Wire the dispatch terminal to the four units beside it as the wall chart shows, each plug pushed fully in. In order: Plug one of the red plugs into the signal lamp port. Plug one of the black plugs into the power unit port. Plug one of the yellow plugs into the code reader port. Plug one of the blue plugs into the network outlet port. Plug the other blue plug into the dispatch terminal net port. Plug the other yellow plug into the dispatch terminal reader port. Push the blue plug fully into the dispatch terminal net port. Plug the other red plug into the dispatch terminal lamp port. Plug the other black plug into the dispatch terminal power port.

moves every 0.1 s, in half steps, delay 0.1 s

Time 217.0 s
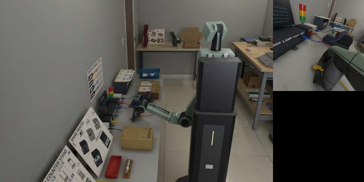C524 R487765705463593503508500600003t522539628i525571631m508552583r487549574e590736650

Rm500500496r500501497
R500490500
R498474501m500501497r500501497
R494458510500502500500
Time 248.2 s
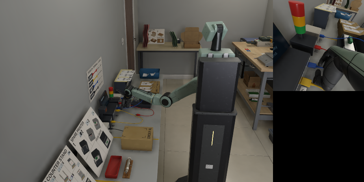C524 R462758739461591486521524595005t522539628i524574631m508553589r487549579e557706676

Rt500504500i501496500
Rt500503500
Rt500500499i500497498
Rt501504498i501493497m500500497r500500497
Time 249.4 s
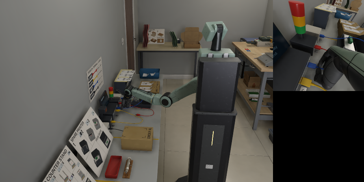C524 R461758738461591486521524595000t522544629i524570631m508553590r487549580e557706676

R491500500t500500499
R489498501i500499500
R489496501
R489496501t502501500
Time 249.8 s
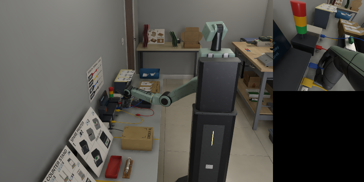C524 R460758739461591486521524595000t520544628i524569630m508553590r487549580e556704677

R489494501
R488496500t505501500
R487498500
R487496500t506501500i500499500
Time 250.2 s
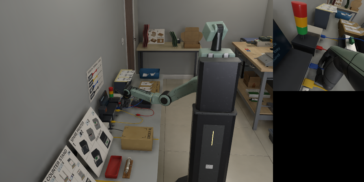C524 R459758739461591486522524595000t519544628i524569631m508553590r487549580e555703677

R485492501t507501500
R482492501t508502500
R482494501
Rt510502501
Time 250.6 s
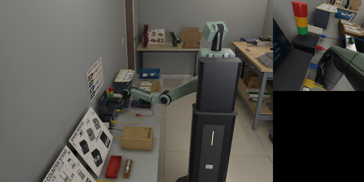C524 R459758739461591486522524595000t518544628i524569631m508553590r487549580e554703677

R483494498
R488496500t511502501i500498500
R496498500t512502500
R503500501t512502500
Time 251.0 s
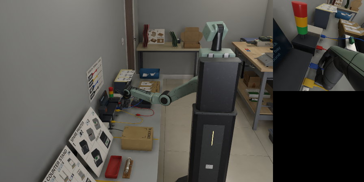C524 R460758738461591486521524595000t520544629i524569631m508553590r487549580e555704676

R507500501
R504498503t509502499
Rt506502499
R496496502t504502499i500501500
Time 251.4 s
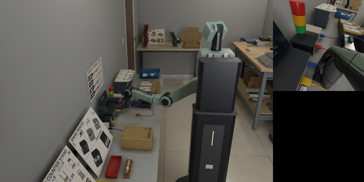C524 R461758738461591486521524595000t527545629i524568631m508553590r487549580e557706676

hold
Rt502500499i500502500
Rt501497499i499504499
Rt500496499
Rt499496500
Rt499496500i500501500
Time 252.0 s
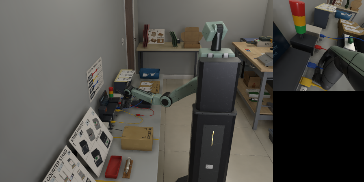C524 R461758738461591486521524595000t526543628i524571630m508553590r487549580e557706676

Rt499497501
Rt498498501
Rt498500501
Rt498501500
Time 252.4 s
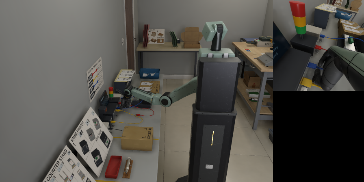C524 R461758739461591486521524595004t524539629i524572630m508553590r487549580e557706676

R502496499t498499500i499503501
R506482499t499495500i499506501
R514464497t499493500i499507500
R527452492
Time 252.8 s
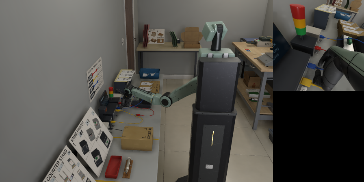C524 R462754738460591486521524595010t522535629i523577631m508553590r487549580e558707676

R542452486502502499500
R557462476505506497500i500501500
R570474466509510495500
R580486459511512496500
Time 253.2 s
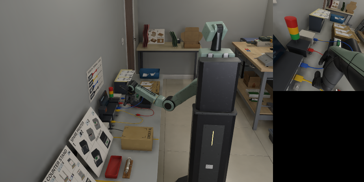C524 R474745734461592492526520595014t522533629i523580630m508553590r487549580e565716671

R590496453513514495500
R598502449513514495500
R598502449513516495500
R592506452512516493500
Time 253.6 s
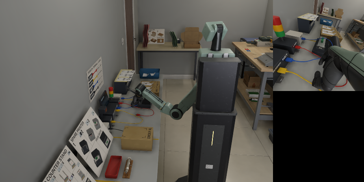C524 R495744723463593506537509593014t522533629i523580630m508553590r487549580e579729660

R583512457511514492500
R564518467508510493500
R543524479506506494500
R523520488503504496500
